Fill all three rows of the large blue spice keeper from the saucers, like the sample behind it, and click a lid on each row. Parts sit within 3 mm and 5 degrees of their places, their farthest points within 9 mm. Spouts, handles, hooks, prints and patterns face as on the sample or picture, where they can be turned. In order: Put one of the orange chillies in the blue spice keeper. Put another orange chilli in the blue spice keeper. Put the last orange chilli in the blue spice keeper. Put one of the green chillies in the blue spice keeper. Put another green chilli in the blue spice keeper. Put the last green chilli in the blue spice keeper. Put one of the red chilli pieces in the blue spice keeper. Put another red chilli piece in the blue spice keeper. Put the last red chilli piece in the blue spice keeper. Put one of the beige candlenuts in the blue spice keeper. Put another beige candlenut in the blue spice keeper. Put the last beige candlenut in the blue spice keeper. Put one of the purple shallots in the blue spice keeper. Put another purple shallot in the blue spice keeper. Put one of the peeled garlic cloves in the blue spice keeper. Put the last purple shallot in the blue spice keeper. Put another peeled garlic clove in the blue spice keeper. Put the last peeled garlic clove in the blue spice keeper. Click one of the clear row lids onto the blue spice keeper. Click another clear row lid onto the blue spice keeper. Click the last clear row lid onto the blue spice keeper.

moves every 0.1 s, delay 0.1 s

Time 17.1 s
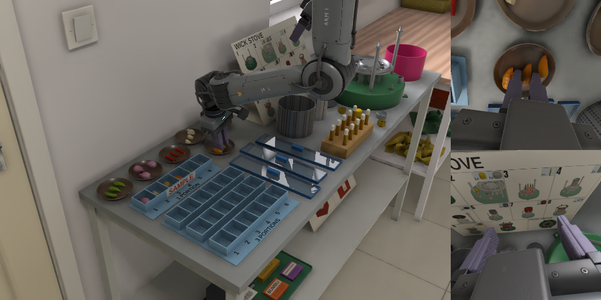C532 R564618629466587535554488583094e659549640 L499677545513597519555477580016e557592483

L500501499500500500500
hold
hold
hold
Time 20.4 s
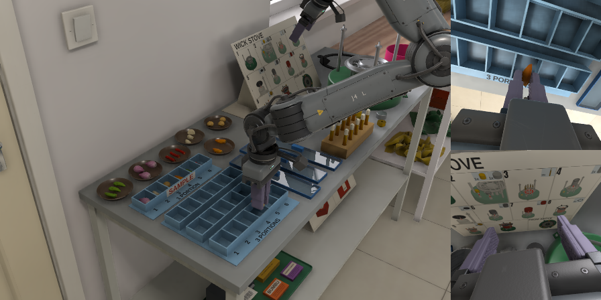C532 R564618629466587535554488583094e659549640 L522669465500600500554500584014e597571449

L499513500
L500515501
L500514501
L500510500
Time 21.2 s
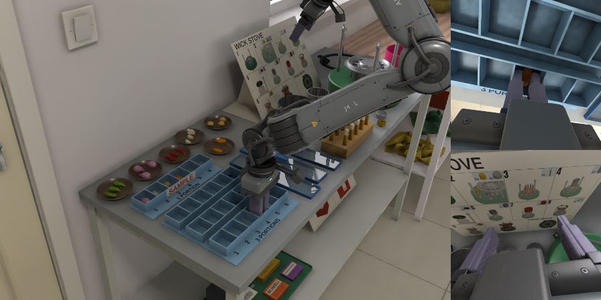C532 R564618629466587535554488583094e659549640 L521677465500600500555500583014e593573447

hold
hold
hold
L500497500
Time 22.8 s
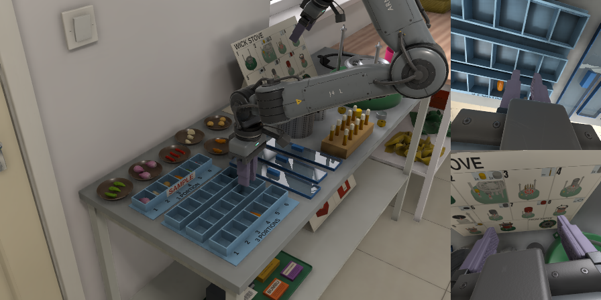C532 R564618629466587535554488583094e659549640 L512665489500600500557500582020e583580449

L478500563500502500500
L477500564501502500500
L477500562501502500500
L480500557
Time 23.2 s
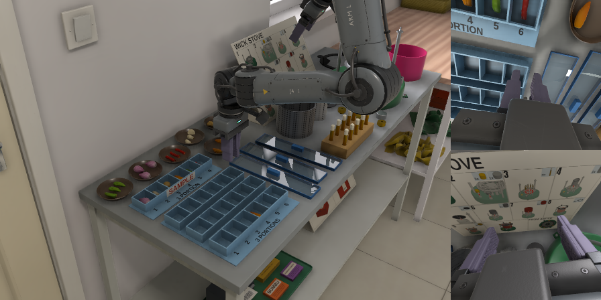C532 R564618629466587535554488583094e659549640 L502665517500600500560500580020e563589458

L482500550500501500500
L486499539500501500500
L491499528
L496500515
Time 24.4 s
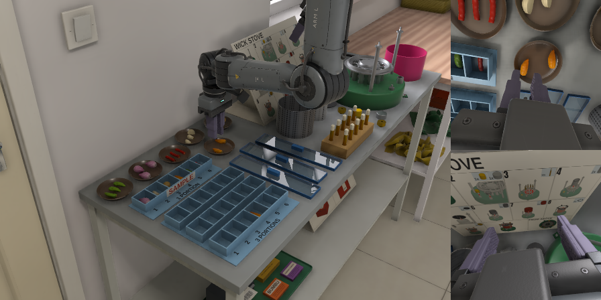C532 R564618629466587535554488583094e659549640 L495664540500600500561500579020e550592471

L498502497495500504500
L497504496490500508500
L496508493484500512500
L493512490484499512500
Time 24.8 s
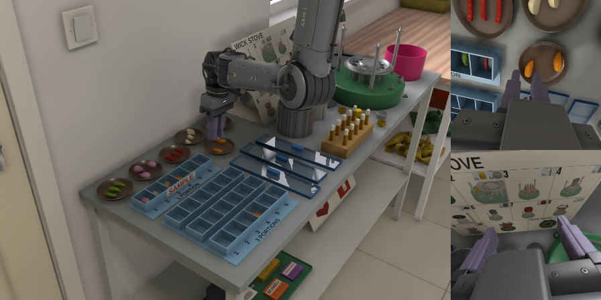C532 R564618629466587535554488583094e659549640 L494667538488598485560519577020e536591467

L493515489488499509500
L496515492493500505500
L498513495497500502500
L498510497
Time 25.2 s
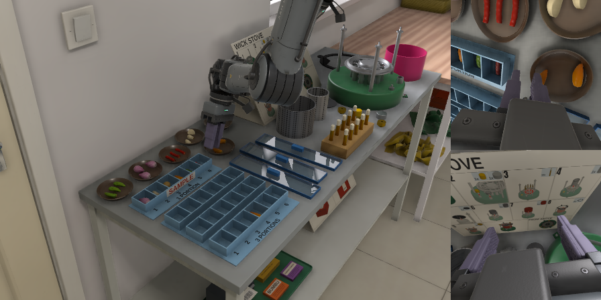C532 R564618629466587535554488583094e659549640 L491673534479594473557534575020e527589468

L499507498
L500503500
L502501502
L503500504
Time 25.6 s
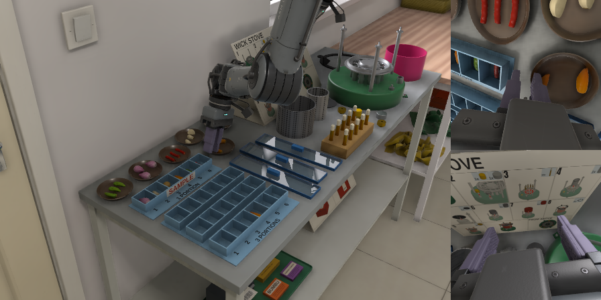C532 R564618629466587535554488583094e659549640 L491675534479594473557534575020e527589469

L504500505
L504500505
L503500504
L501499502
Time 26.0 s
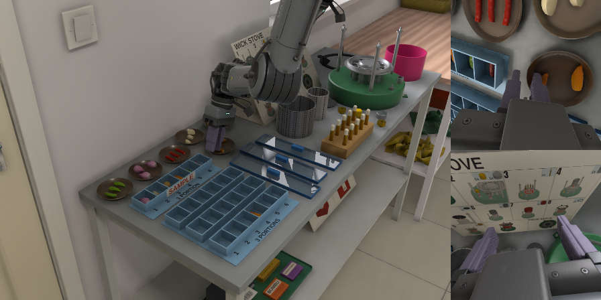C532 R564618629466587535554488583094e659549640 L492675536480594473557534575020e527590470

L500497501
L501494501501500499500
L502489502503500498500
L504485504507500495500
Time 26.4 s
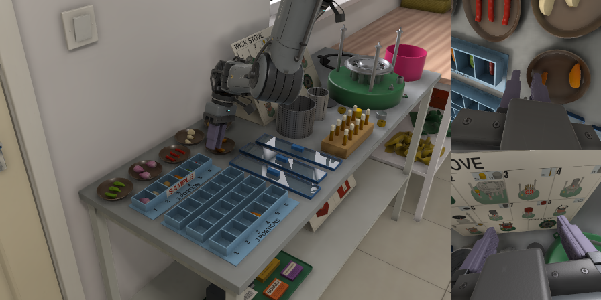C532 R564618629466587535554488583094e659549640 L493673537481595474557533575020e528590470

L505484507511500491500
L506485509513500490500
L506488509514500490500
L504493506511500492500
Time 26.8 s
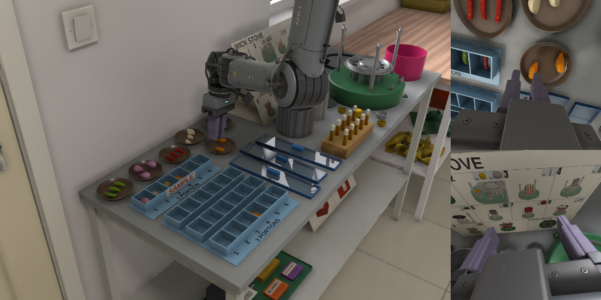C532 R564618629466587535554488583094e659549640 L495665540495600493560508579020e544592469

L503497503507500495500
hold
L500500501501500499500
hold
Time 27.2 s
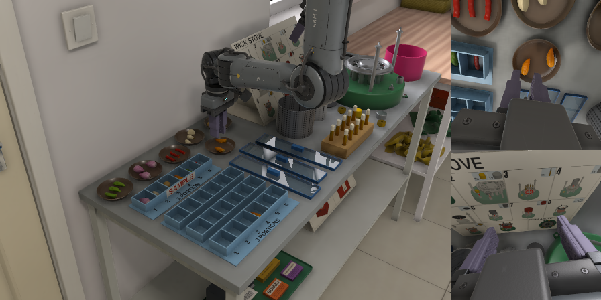C532 R564618629466587535554488583094e659549640 L496664541500600500561500579020e550592471

hold
hold
L500503500
L500507501500501500500
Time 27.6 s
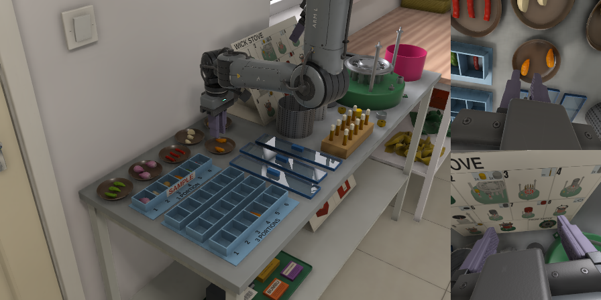C532 R564618629466587535554488583094e659549640 L496665541500600500561500580020e550592471

L500513501
L500518502500501500500
L500521501500501500500
L500520501
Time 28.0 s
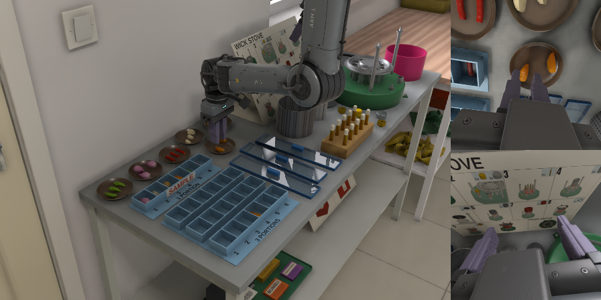C532 R564618629466587535554488583094e659549640 L496672542500600500562500578020e548592473

L500515500
L500508500
L501503501
L502501502
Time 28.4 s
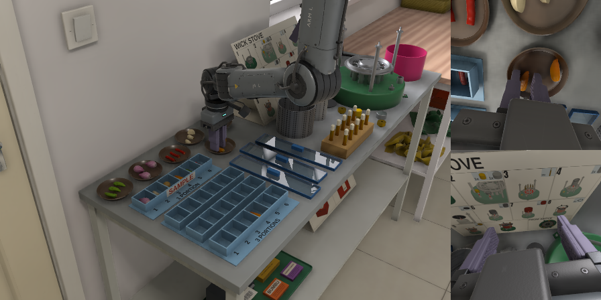C532 R564618629466587535554488583094e659549640 L496677542500600500562500578020e547592473

L502500503
L502499503
L501498502
L500495500
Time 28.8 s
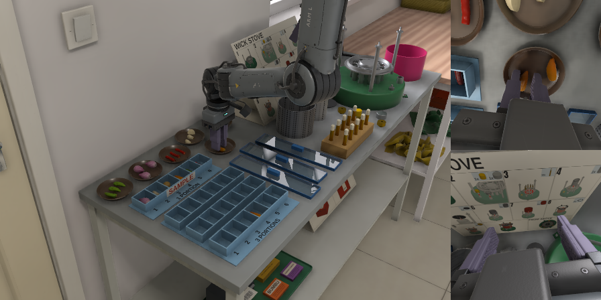C532 R564618629466587535554488583094e659549640 L497677543500600500562500578020e547592474

L500489499
L500484499
L499482499
L499481499
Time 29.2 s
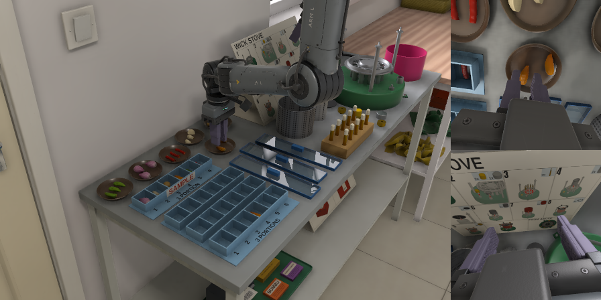C532 R564618629466587535554488583094e659549640 L497671543500600500562500578020e548592473

L499484499
L499488499
L499493499
hold
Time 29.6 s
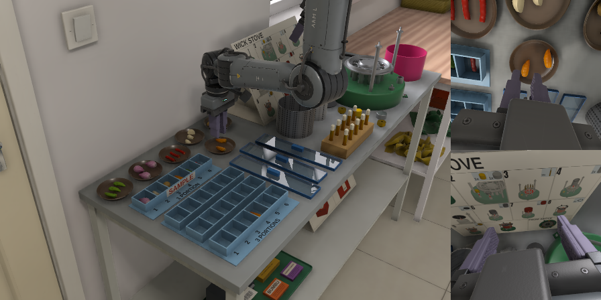C532 R564618629466587535554488583094e659549640 L496665543500600500562500578020e550592472

hold
hold
L501501502497500502500
L502504503494500505500
L503508504490499508500
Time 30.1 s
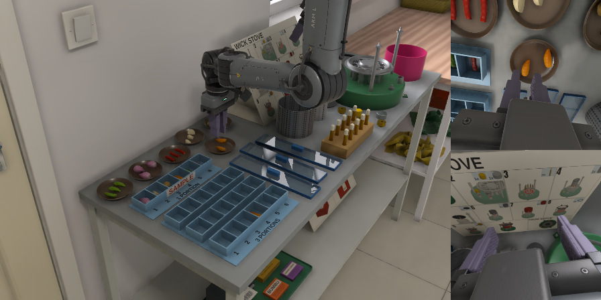C532 R564618629466587535554488583094e659549640 L497665543499600498562502578020e548592471

L503513503487499510500
L501517501489499509500
L499518499492499506500
L499517497
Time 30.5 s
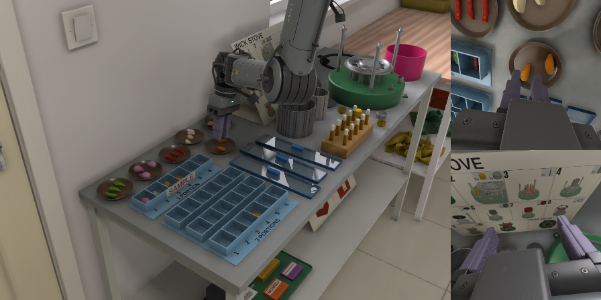C532 R564618629466587535554488583094e659549640 L497670544486597482559523577020e533591471

L499515497
L499511497
L499506499
hold
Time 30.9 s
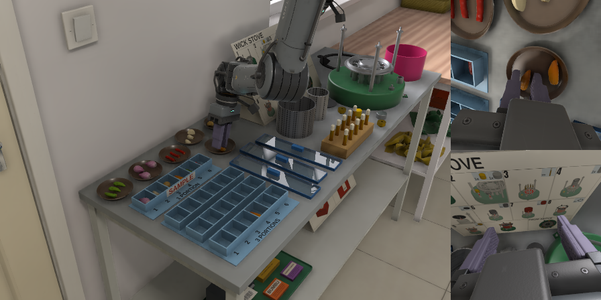C532 R564618629466587535554488583094e659549640 L497677542484596479558527577020e531591474

hold
L501500500500500500493
hold
L500500500
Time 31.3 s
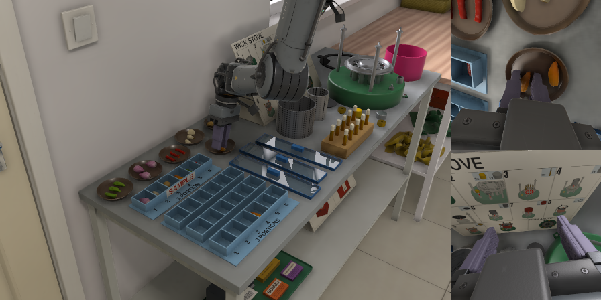C532 R564618629466587535554488583094e659549640 L497677543484596479558527577020e531591474

hold
hold
hold
L500496500
L500491500
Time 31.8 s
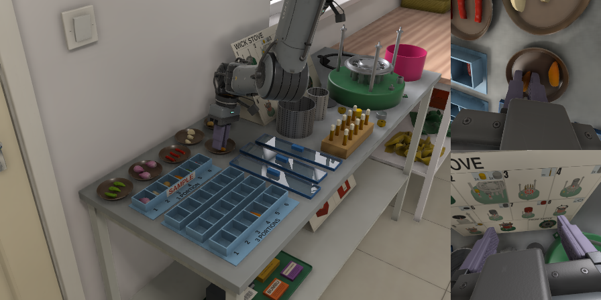C532 R564618629466587535554488583094e659549640 L497677543484596479558527577013e531591474

L500484499
L500478498
L501476492
L502479484501500499500
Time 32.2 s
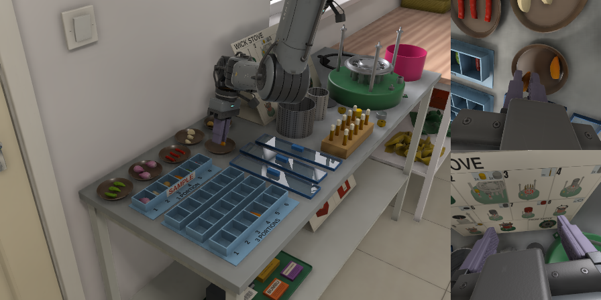C532 R564618629466587535554488583094e659549640 L497669542484596479558526577013e532591469

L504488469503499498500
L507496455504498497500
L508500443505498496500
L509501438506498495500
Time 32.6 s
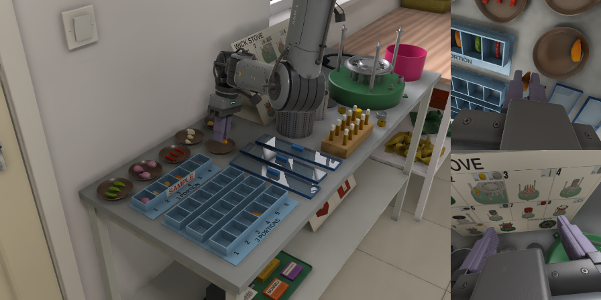C532 R564618629466587535554488584094e659549640 L499664527488598484558520579013e544589452

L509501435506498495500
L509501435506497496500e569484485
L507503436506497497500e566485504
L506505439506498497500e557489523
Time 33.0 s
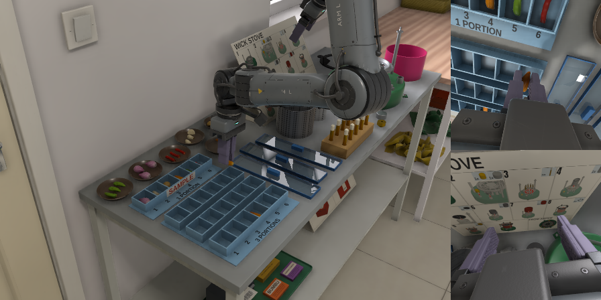C532 R564618629466587535554488584094e659549640 L503665498496600493556508582013e574583447

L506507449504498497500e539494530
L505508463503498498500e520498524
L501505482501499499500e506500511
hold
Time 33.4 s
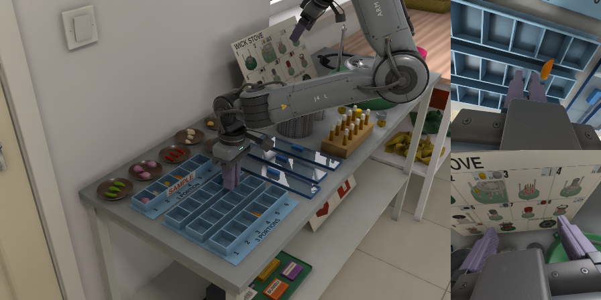C532 R564618629466587535554488583094e659548640 L505668479500600500554500584013e585581457

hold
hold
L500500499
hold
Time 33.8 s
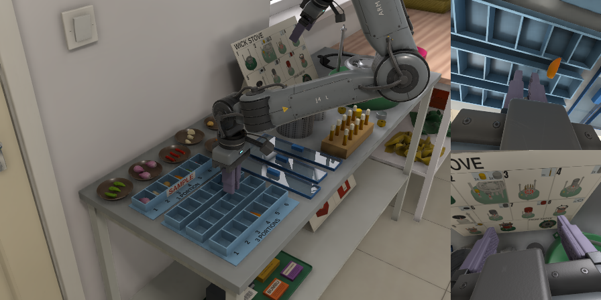C532 R564618629466587535554488583094e659548640 L505668479500600499554501584013e585581457

hold
L500498503
L500495505500501500508
L501491511500503500500
L502488518500504500500
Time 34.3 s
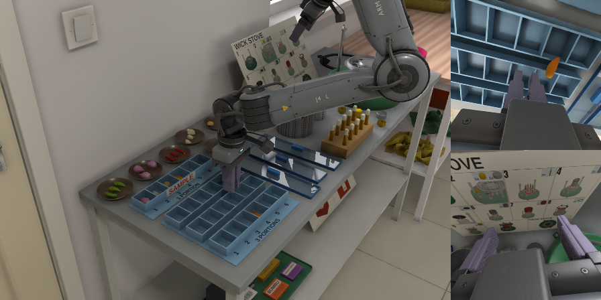C532 R564618629466587535554488583094e659548640 L505667480500600499555501584013e585581457

L501490521501505500500
L501494520501505499500
L500497516500504500500
L500499509500502500500
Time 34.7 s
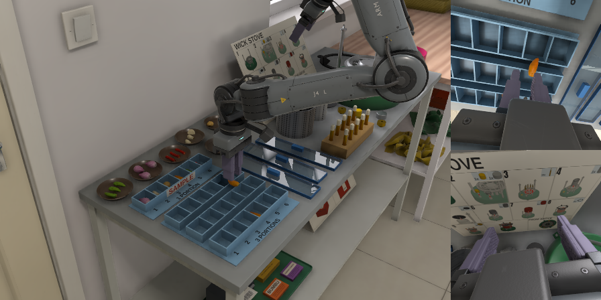C532 R564618629466587535554488583094e659548640 L506662489500600500561500579021e584581456

L501500503
hold
hold
hold
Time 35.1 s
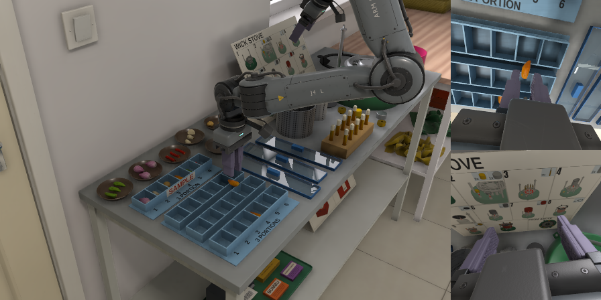C532 R564618629466587535554488583094e659548640 L506662490500600500562500578021e583581456

hold
Le493501492
Le488502487
Le487502487
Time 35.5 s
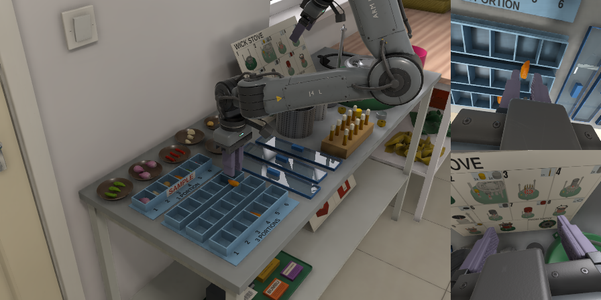C532 R564618629466587535554488583094e659548640 L506662491500600500562500578021e582582454

Le486501488
Le484501486
Le483501485
Le481500484
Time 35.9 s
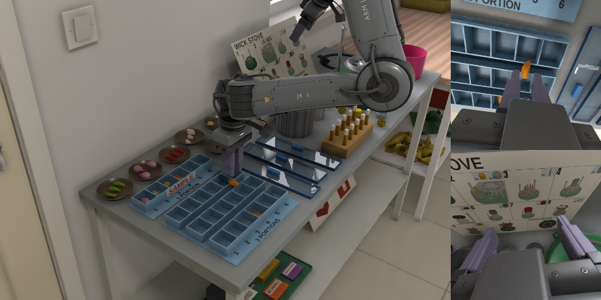C532 R564618629466587535554488583094e659549640 L506662490500600500562500578021e574582446

Le479499483
Le476498481
Le473496480
Le471494479
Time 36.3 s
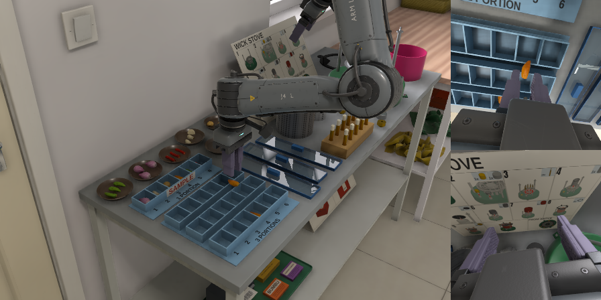C532 R564618629466587535554488583094e659549640 L506662490500600500562500578021e566581439

L500500500e469492479
Le469491480
L500501499502501498500e476493486
L500503498505501495500e486496493
